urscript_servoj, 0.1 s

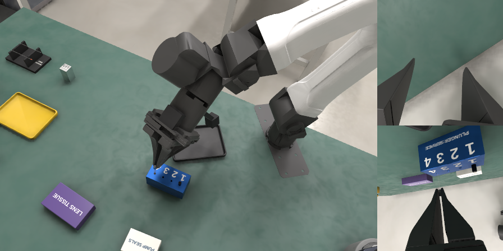R joints -3 -22 145 13 60 -30, 355 -246 923, 62 48 -62, -63 77 -3, 5. L joints 11 26 73 83 87 12, 387 218 967, -5 -4 -100, -1 100 -4, 75. Camera 382 -18 1409, -17 -52 -84, -98 19 8
servoj([-0.0444, -0.3863, 2.5323, 0.2315, 1.0403, -0.5303]) # right
rq_move(239) # right
servoj([0.1952, 0.4618, 1.2789, 1.4412, 1.5256, 0.2053]) # left
rq_move(0) # left

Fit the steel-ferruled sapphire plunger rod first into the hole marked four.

servoj([-0.0494, -0.3748, 2.5328, 0.2261, 1.0325, -0.5298]) # right
rq_move(255) # right
